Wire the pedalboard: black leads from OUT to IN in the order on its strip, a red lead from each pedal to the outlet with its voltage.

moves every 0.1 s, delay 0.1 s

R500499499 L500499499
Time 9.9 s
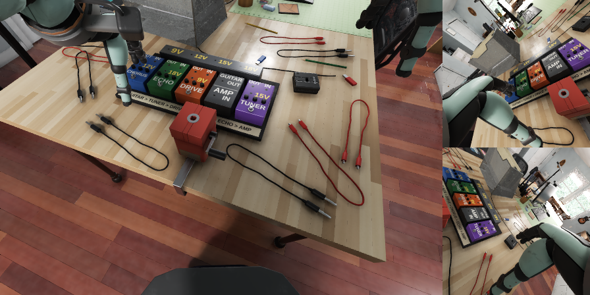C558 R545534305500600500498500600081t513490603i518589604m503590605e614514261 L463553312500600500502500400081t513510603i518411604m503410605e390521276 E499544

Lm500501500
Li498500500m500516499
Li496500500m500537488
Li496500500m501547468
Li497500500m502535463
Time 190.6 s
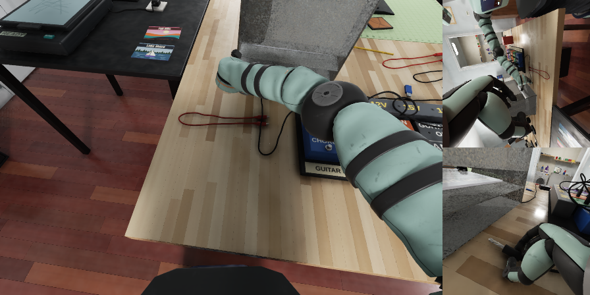C558 R533620378510583556599500483006t515525591i515551592m505536562e540558298 L390545321521564574404500527013t514479590i514442592m506464562e367523225 E499544

Ri501495500
Ri500495500
Ri500495500
Rt500503499i500497498
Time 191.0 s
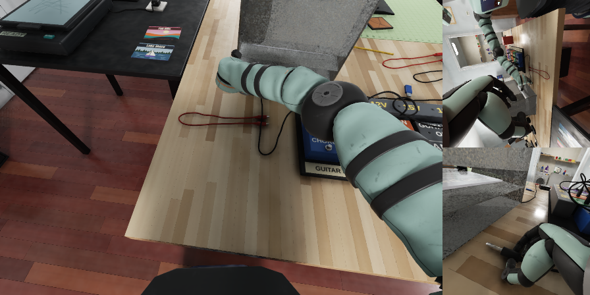C558 R533620378510583556599500483006t515522591i516546592m505536562e540558298 L390545321521564574404500527013t514479590i514442592m506464562e366523225 E499544

Rt501510497i502493495m500500498
Rt501515493i503489491m500500497
R502497498t501511495i502491494
R502495498t500509496m500500497
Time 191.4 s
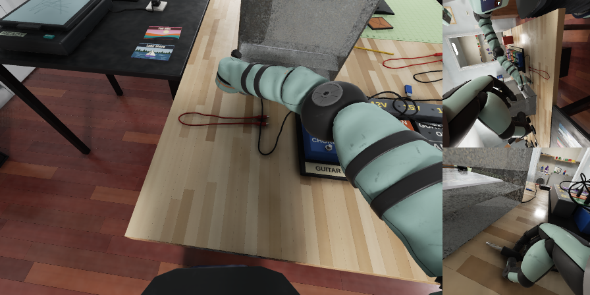C558 R533620378510583556599500483003t515525590i516546591m505536560e541558298 L390545321521564574404500527013t514479590i514442592m506464562e367523225 E499544

R502492498m500500497
R501484498
R501475498t500504498i501494497m500500497
R502465498
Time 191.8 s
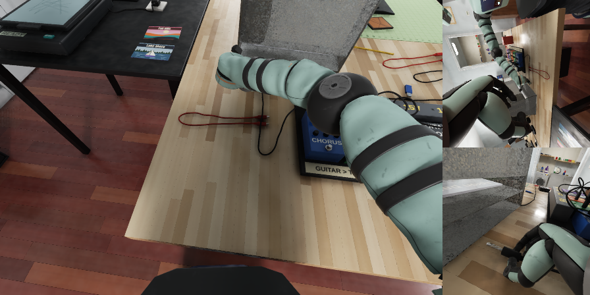C558 R533614378510582556599500483003t514526590i516546592m505536557e543553299 L390545321521564574404500527013t514479590i514442592m506464562e367523225 E499544

R501457498m500500497
R501453498t501505497i502493495
R501452498t501507496i502491494m500501498
R501453499t500504497i501494496
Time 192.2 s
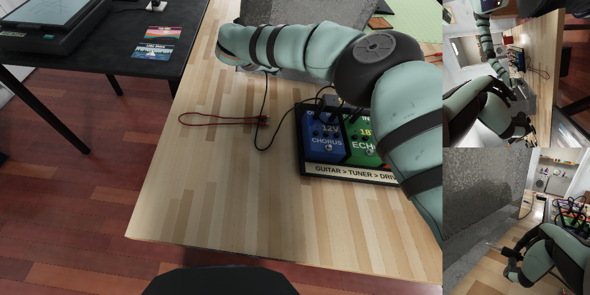C558 R533597378510582556599500483003t515526590i516547592m505536554e546542300 L390545321521564574404500527013t514479590i514442592m506464562e366523225 E499544

R502457499t500504498m500501499
R502467498
R502478498
R501488499
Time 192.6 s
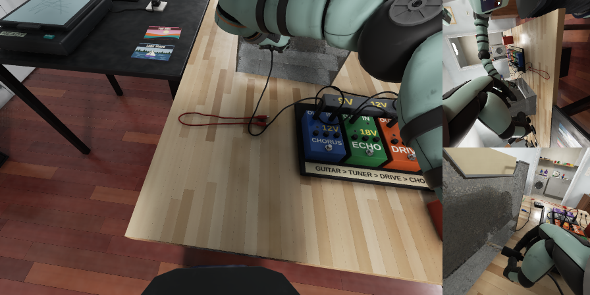C558 R533581378510583556599500483004t515526590i515547592m505538553e548530299 L390545321521564574404500527013t514479590i514442592m506464562e367523225 E499544

hold
hold
hold
hold
R504497493500501502500
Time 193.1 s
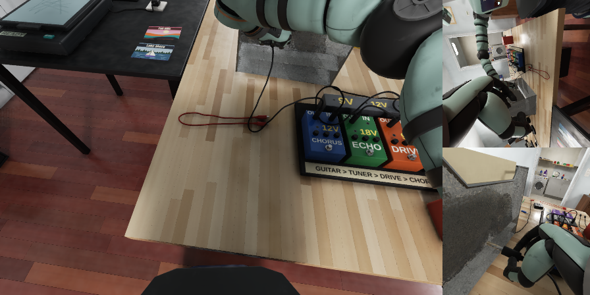C558 R533579378510583556599500483004t515526590i515547592m505538553e547529298 L390545321521564574404500527013t514479590i514442592m506464562e367523225 E499544

R507494487500503504500
R512489479500507507500i501492496e524488497
R517485471500510511500t501506497i502491495
R522481463500513514500t500508496i502490494
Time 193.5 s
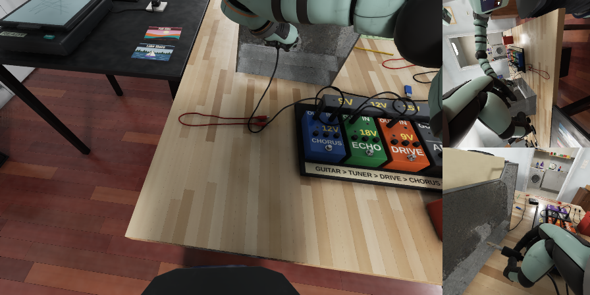C557 R536577372507583555597508476004t515526590i515547592m505538553e555525298 L390545321521564574404500527013t514479590i514442592m506464562e367523225 E499544

R525480457499515516500t501509495i503489493
R526479456499516517500t501511494i501488492
R527480457499517518500t502512494i502486491
R527481458499517518500
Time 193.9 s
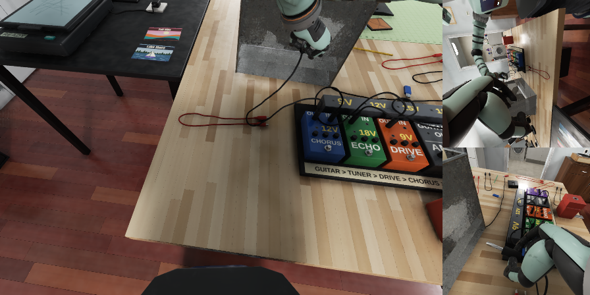C557 R546569354499583555585530456003t514526590i516547591m505538553e576516291 L390545321521564574404500528013t514479590i514442592m506464562e366523225 E499544

R527482460499518519500
R526484462499518519500
R526486464499518519500
R525487467499518519500
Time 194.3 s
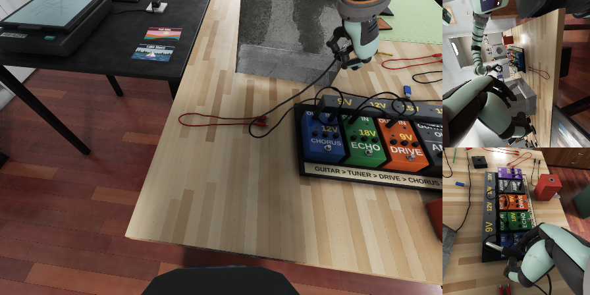C557 R557562337490581557559551437003t514526590i516546591m505538553e597514280 L390545321521564574404500528013t514479590i514442592m506464562e366523225 E499544

R524488470499518519500
R523490473499518519500
R523492475499517519500
R522493478499517520500
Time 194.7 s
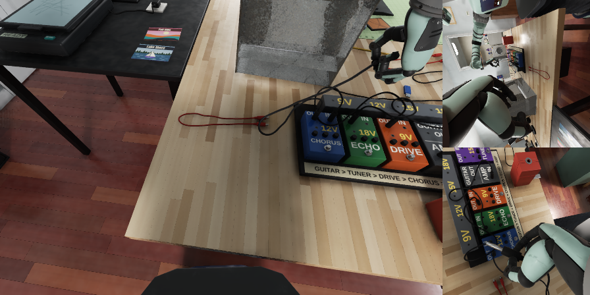C557 R566557325483577561523563426003t514526590i516546591m505538553e613518265 L390545321521564574404500528013t514479590i514442592m506464562e366523226 E499544

R521495481499518520500
R520497483499518519500t501510495i502488493
R519498486500518519500t501505497i502492496
R518500489500517519500t501503498i501494497
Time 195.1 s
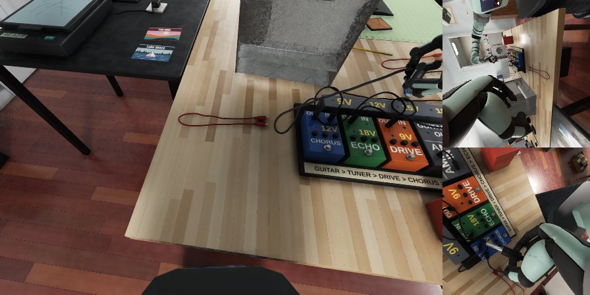C557 R576555316478571567478563426003t514526590i517547592m505538553e624522244 L390545321521564574404500527013t514479590i514442592m506464562e366523226 E499544

R518501491500517519500
R517503495500517519500
R516505497500517518500
R515506500500517518500
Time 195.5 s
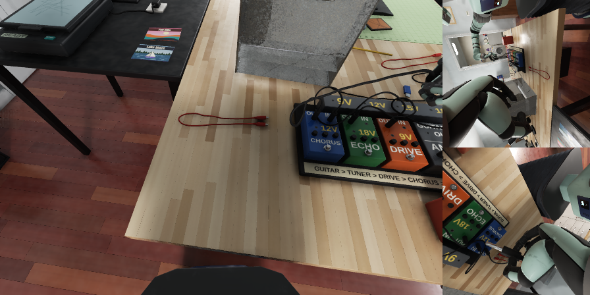C557 R583557314477564573443552436004t515526590i516547592m505538553e626522230 L390545321521564574404500527013t514479590i514442592m506464562e366523226 E499544

R514508502500517519500
R514510505500517519500
R513511508500517519500
R512513510500518519500
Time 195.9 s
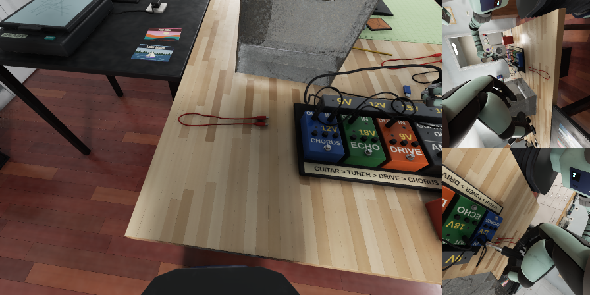C557 R589561317479559578419534452004t515526590i516547592m505538553e627522224 L390545321521564574404500527013t514479590i514442592m506464562e366523226 E499544

R511514513501518518500t500505497i501492495
R510516514501516517500t500507497i501490494
R508518514500515516500t500508496i502489493
R507521512500512513500t501510495i501488492
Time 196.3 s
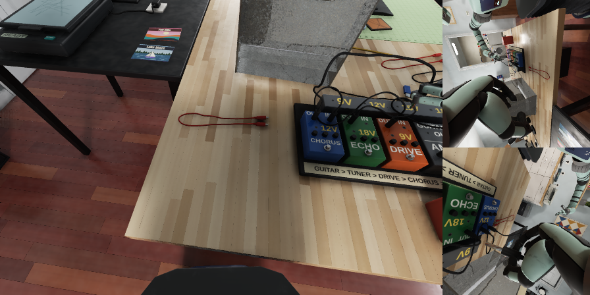C557 R594569324485553584403507479003t514526590i519546592m505538553e627524224 L390545321521564574404500527013t514479590i514442592m506464562e366523226 E499544

R505523509500509509500t502511494i499487491
R502522504500505505500t502510495i501488492
R500520501501502502500t502508496i502489494
R500514499t501504498i500493496
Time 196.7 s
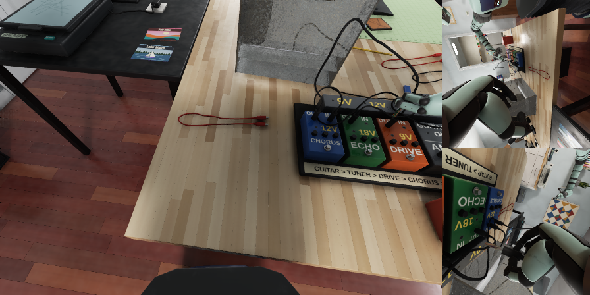C557 R596580327488551585401498487003t514526590i516546591m505538553e627525228 L390545321521564574404500527013t514479590i514442592m506464562e366523226 E499544

R500508499500500500500t501503498i501494497
hold
hold
hold
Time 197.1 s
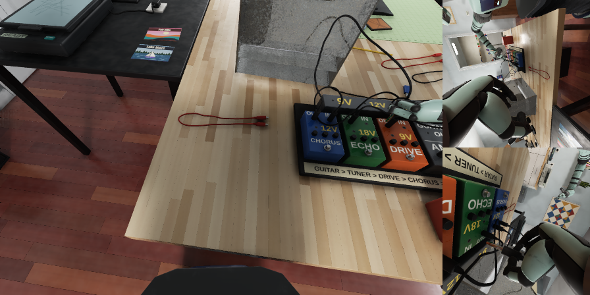C557 R596582327488551585401498487004t515526590i516547592m505538553e628526229 L390545321521564574404500527013t514479590i514442592m506464562e366523226 E499544

hold
R499499499
hold
hold
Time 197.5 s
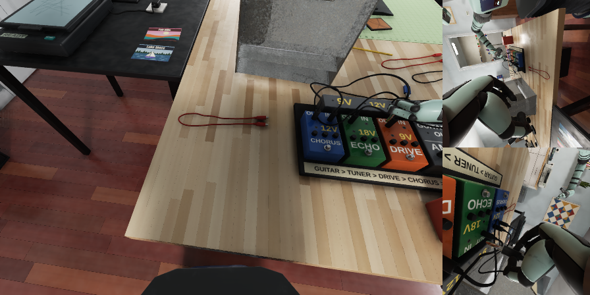C557 R595582327488551585401498487004t515526590i516547592m505538553e628526229 L390545321521564574404500527013t514479590i514442592m506464562e366523226 E499544

R500498499
hold
hold
hold
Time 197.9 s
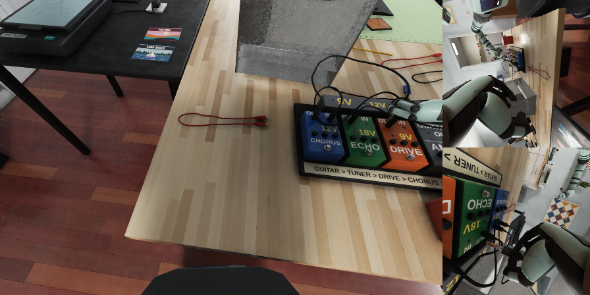C557 R595582327488551585401498487004t515526590i516547592m505538553e628526229 L390545321521564574404500527013t514479590i514442592m506464562e366523226 E499544

hold
hold
hold
hold
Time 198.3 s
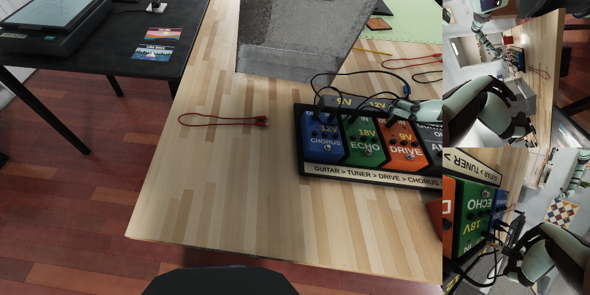C557 R595582327488551585401498487004t515526590i516547592m505538553e628526229 L390545321521564574404500527013t514479590i514442592m506464562e366523226 E499544

hold
hold
hold
hold
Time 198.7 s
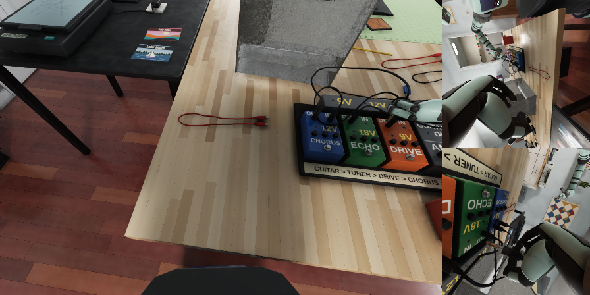C557 R595582327488551585401498487004t515526590i516547592m505538553e628526229 L390545321521564574404500527013t514479590i514442592m506464562e366523226 E499544

hold
hold
hold
hold
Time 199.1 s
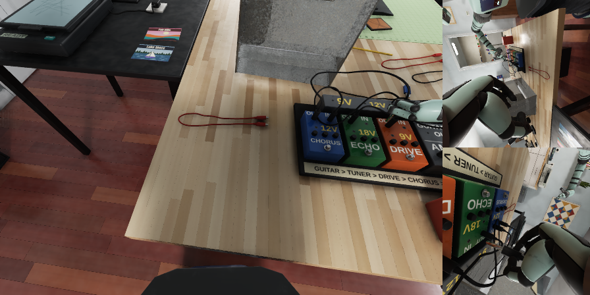C557 R595582327488551585401498487004t515526590i516547592m505538553e628526229 L390545321521564574404500527013t514479590i514442592m506464562e366523226 E499544

R500499499
R500503499500500501500
R500508500500500502500
R500513502499500503500
R499516504499500504500
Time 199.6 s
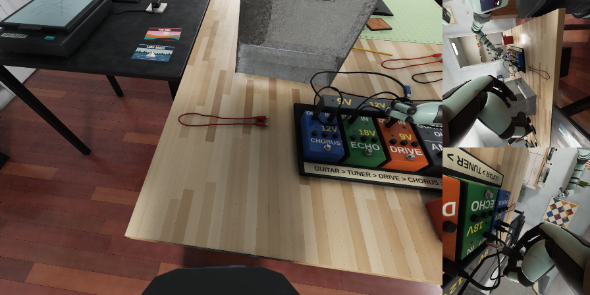C557 R595585328487551585401495487004t515526590i516547592m505538553e628526230 L390545321521564574404500527013t514479590i514442592m506464562e366523226 E499544

R499511508
R499505511500500501500
R498501509
R498499506
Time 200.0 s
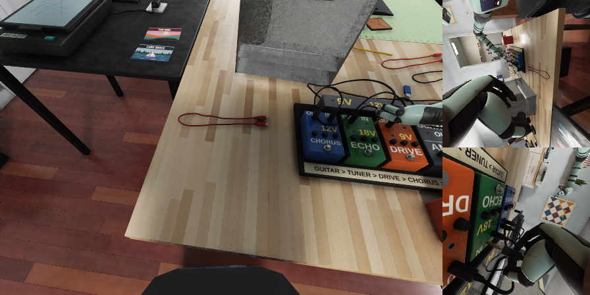C557 R595590332485552584401492487004t515526590i516547592m505538553e627529237 L390545321521564574404500527013t514479590i514442592m506464562e366523226 E499544

hold
R500498500
hold
hold
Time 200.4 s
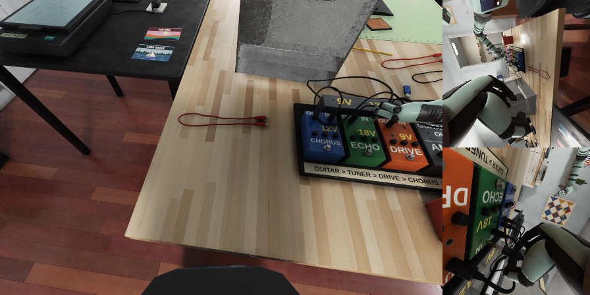C557 R595590333485551584401492487004t515526590i516547592m505538553e627529238 L390545321521564574404500527013t514479590i514442592m506464562e366523226 E499544

R500502500
R500505501
R498505501i501493495
R497503502
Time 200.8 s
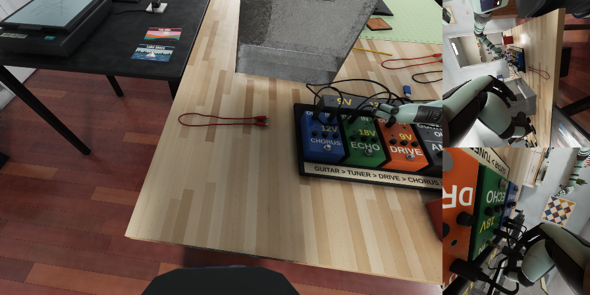C557 R594592334485552584401492487004t515526590i516547592m505538553e627530239 L390545321521564574404500527013t514479590i514442592m506464562e366523226 E499544

R497502502
R497502502t500506498i501491497
R498502501
R500501500
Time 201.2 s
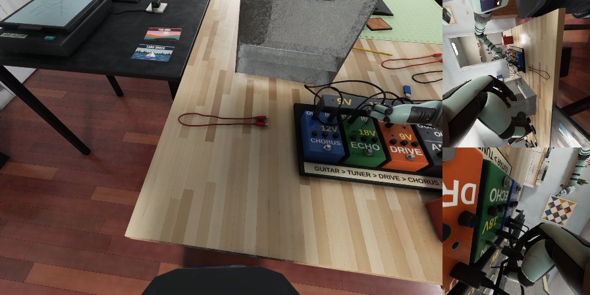C557 R593593335485551584401492487004t514526590i516547593m505538553e627531242 L390545321521564574404500527013t514479590i514442592m506464562e366523226 E499544

R501500497t501507497i501490495
R501500496
R501501495
R501502495
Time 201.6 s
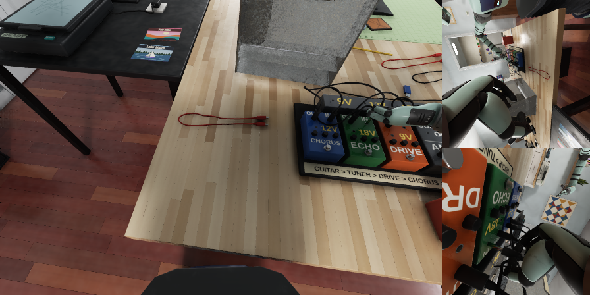C557 R593594334485552584401492487003t514526590i515546593m505538553e627531241 L390545321521564574404500527013t514479590i514442592m506464562e366523226 E499544

hold
hold
hold
R500503499t502511495i503487492
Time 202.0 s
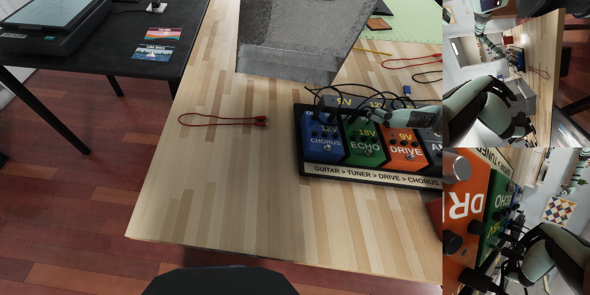C557 R593595333485551584401492487003t514526590i515547593m505538553e627531241 L390545321521564574404500527013t514479590i514442592m506464562e366523226 E499544

R500507498t502513494i503485491
R500509499i503485490
R501510499t503516492i504483488
R501510499t503519490i504481486e498502508
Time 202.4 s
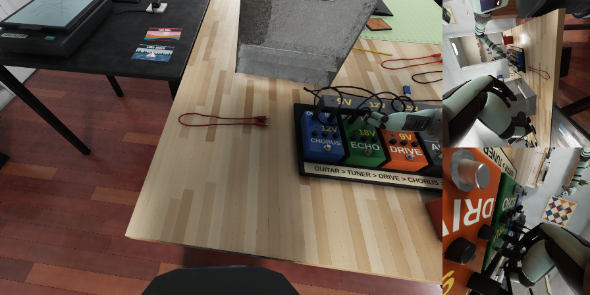C557 R593598333485551585401492487003t513526590i516546593m505538553e627532242 L390545321521564574404500527013t514479590i514442592m506464562e366523226 E499544

R501510499t504521488i505479483
R501510500t506523486i506477481
R502510500t507525483i506476479
R502508500t507526482i506476478
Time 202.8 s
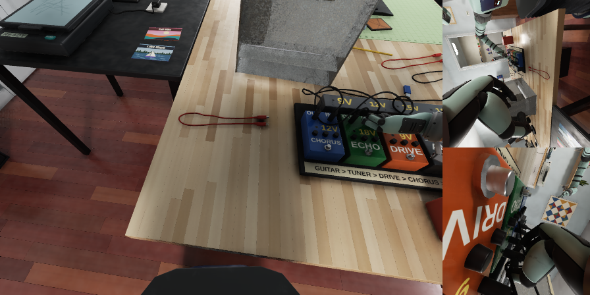C557 R594600333485551584401492487002t511527590i516546592m505538553e627532244 L390545321521564574404500527013t514479590i514442592m506464562e366523226 E499544

R502507500
hold
hold
hold
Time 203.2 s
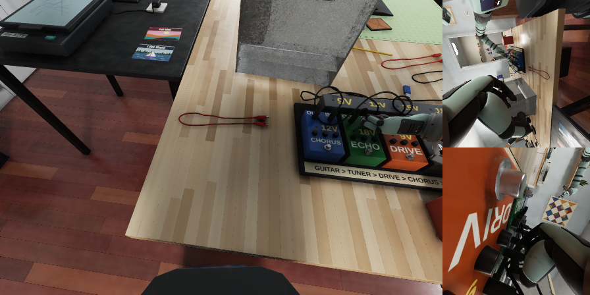C557 R594601334485551584401492487002t511527590i516546592m505538553e627533245 L390545322521564574404500527013t514479590i514442592m506464562e366523227 E499544

R501504499
R500502499
R500500498i507474477
R500498498
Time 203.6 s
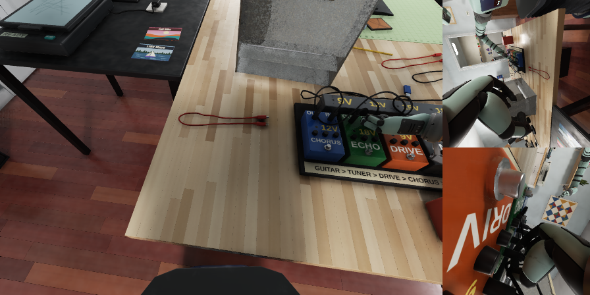C557 R594601333485552584401492487002t511527590i516546592m505538553e627533245 L390545321521564574404500527013t514479590i514442592m506464562e366523226 E499544

R500497499
R500497499
R500497498
Rt506524485i506477481
Rt505520488i505479485m500501499
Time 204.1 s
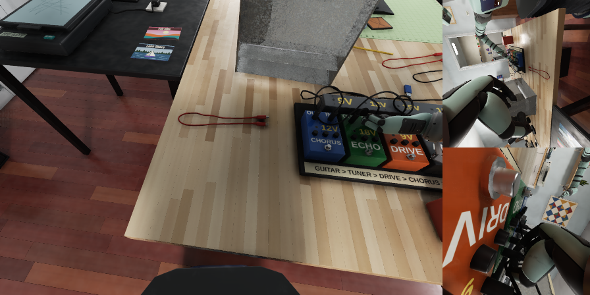C558 R593600333485552584401492487002t512527591i515546592m505538553e627532243 L390545321521564574404500527013t514479590i514442592m506464562e366523225 E499544

Rt504518490i504481487
Rt504516492i504483489
R500498499t503511495i502489493m500499502
Rt502502498i500502497m500499505
Rt502496501i499511499m500499507
Rt501495500i498512499
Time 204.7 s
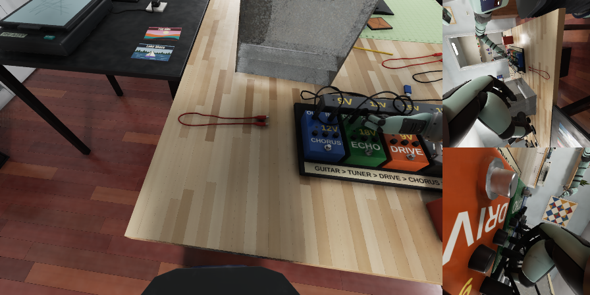C557 R594600333485551584401492487004t513526591i516548592m505537555e627532243 L390545321521564574404500527013t514479590i514442592m506464562e366523226 E499544

Rt501494500m500500505
Ri499503500m500500504
Rt501496500
R501499499
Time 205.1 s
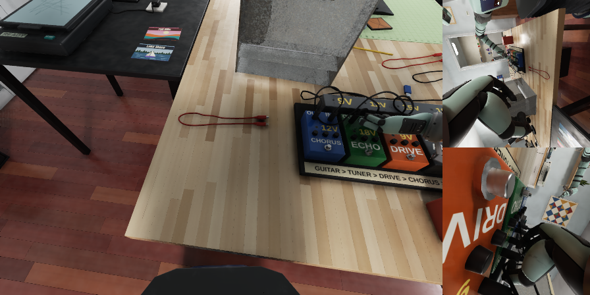C557 R593600333485551584401492487014t514521590i514558592m505537562e627532244 L390545321521564574404500527013t514479590i514442592m506464562e366523226 E499544

R502497497
R502494494
R502488491t501498501
R502481490t501500500
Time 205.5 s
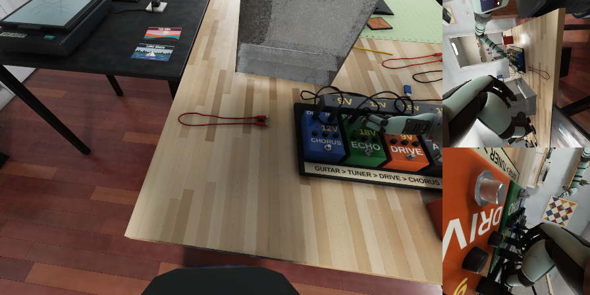C557 R594599331485552584401492487015t514519590i514558592m505537562e627531242 L390545321521564574404500527013t514479590i514442592m506464562e366523226 E499544

R501474491t500502500
R501468492
R501464492
R502465489
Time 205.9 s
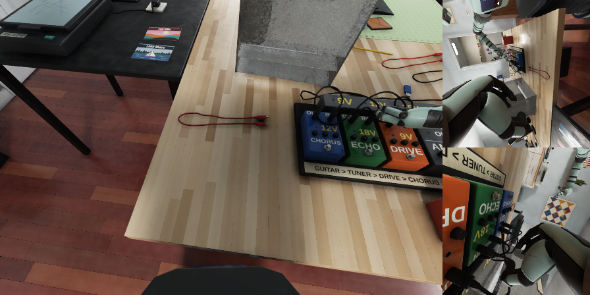C557 R594587328485552584401492487014t515521591i514558592m505537562e628528234 L390545321521564574404500527013t514479590i514442592m506464562e366523226 E499544

R503469483
R504473479
R503481482
R502489487
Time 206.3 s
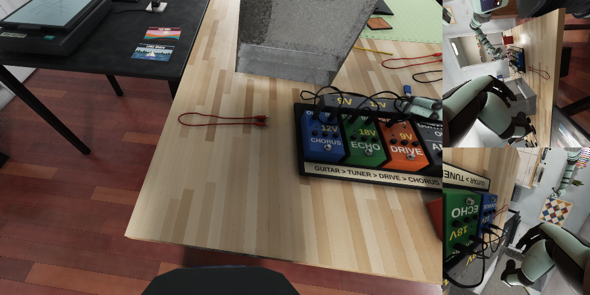C557 R596574320485552584401492488014t515521591i514558592m505537562e627524222 L390545321521564574404500527013t514479590i514442592m506464562e366523226 E499544

R501495493
hold
hold
hold
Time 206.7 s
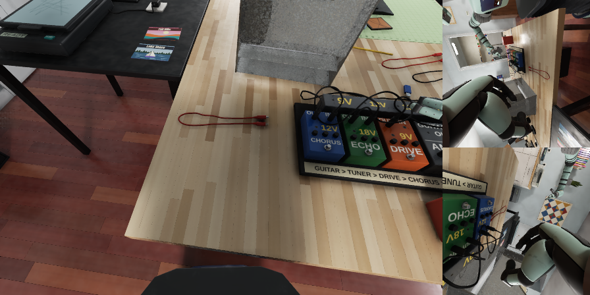C557 R596573318485552584401492487014t515521591i514558592m505537562e627523218 L390545321521564574404500527013t514479590i514442592m506464562e366523226 E499544

R501493500500499499500 L506499500500500497500t500503500i500497500
R502487502499498498500 L514500501499500494500t499509501i499492500
R503480504497496498500 L524503503498499489500t499513502i499487502
R504471506496494497500 L534505506497499485500t499515507i499485507
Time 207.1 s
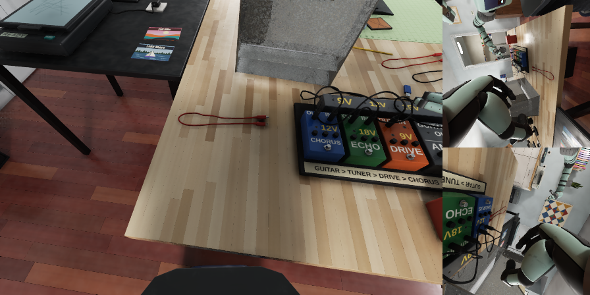C557 R597569319484553583401494485014t515521591i514558592m505537562e626523218 L394546322525563573404507527021t514484591i514437592m506464562e366523226 E499544

R505462509495493496500 L543507508495499481500t499510506
R506458510495492496500 L549509508493499479500
R505461509495492496500 L550511509490499480500t499503502
R504467508496494497500 L550512509488498482500
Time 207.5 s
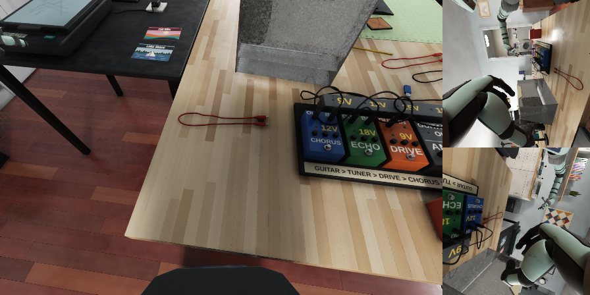C557 R599553323478560577403498474014t514521591i514558592m505537562e626522224 L414550326541561568409536523040t513496597i513424599m506464562e366524231 E499544

R503476505497496498500 L550514509486497483500
R502484502499497498500 L550514508484497484500
R501492500500499499500 L549515508482496486500e507506532
L548517509480495488500
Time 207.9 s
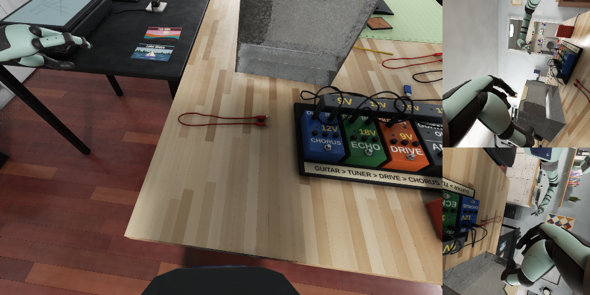C557 R600545325476564573405500468014t514521591i514558592m505537562e626523230 L436557330554564555421560508041t512497598i513424599m506464562e367527241 E499544

L548518509479494489500
L546519508478493490500
L544519508478492491500
R499498499 L543519508478491492500
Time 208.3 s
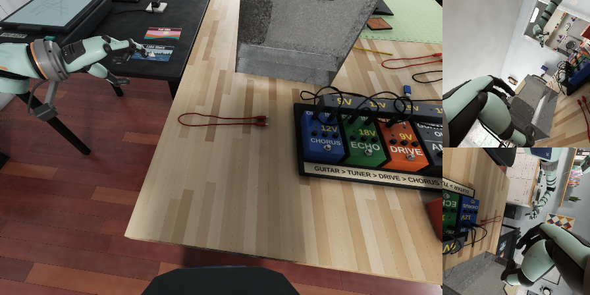C557 R600545325476564573405500469014t514521591i514558592m505537562e626523231 L460567334561571536433570475041t512497598i513424599m506464562e373532259 E499544

L540519508477490494500
L539519507477490494500
L538519507478489495500
L536520507478488496500
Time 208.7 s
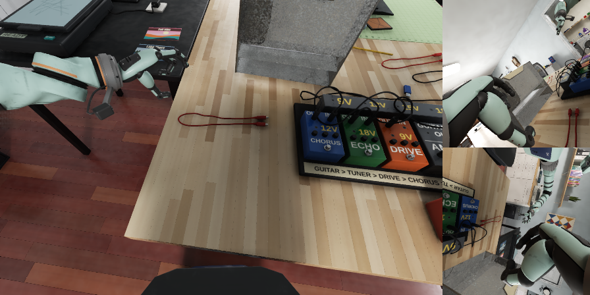C557 R600545325476564573405500469014t514521591i514558592m505537562e626523230 L475575336563575522444563446041t512497598i513424599m506464562e378537269 E499544

L534520507478486496500
L533520507478486496500
L532520507478485496500
L532520506479484497500
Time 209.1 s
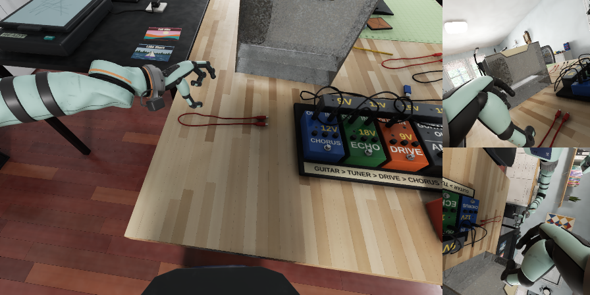C557 R600545325476564573405500469014t514521591i514558592m505537562e626523230 L491585339564577508460541418041t512497598i513424599m506464562e388550280 E499544

L531520506480484498500
L529520506480484498500
L524521504483486498500
L519521503486488499500
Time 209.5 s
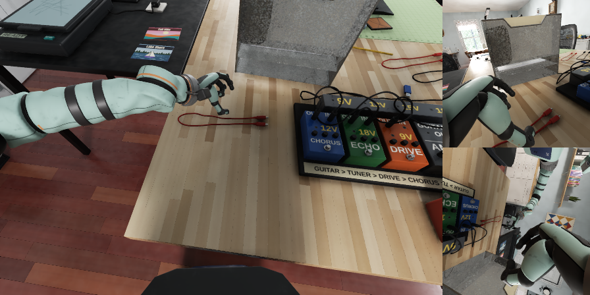C557 R600545325476564573405500469014t514521591i514558592m505537562e626523230 L505596342566575498485511402041t512497598i513424599m506464562e405563289 E499544

L513520502490491500500
L508519501494494500500
L503514500
L500508500
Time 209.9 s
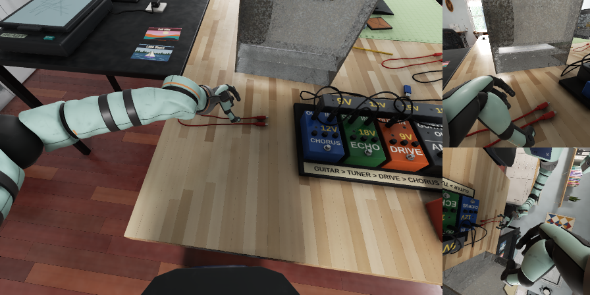C557 R600545325476564573405500469014t514521591i514558592m505537562e626523230 L510604343566575496494500400041t512497598i513424599m506464562e410568290 E499544

L499503499
hold
hold
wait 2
L498498499
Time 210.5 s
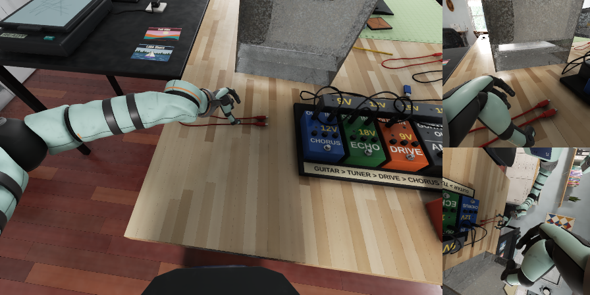C557 R600545325476564573405500469014t514521591i514558592m505537562e626523230 L510606343566575496494500400041t512497598i513424599m506464562e411570290 E499544

R498498499 L497498499
hold
hold
L503500498
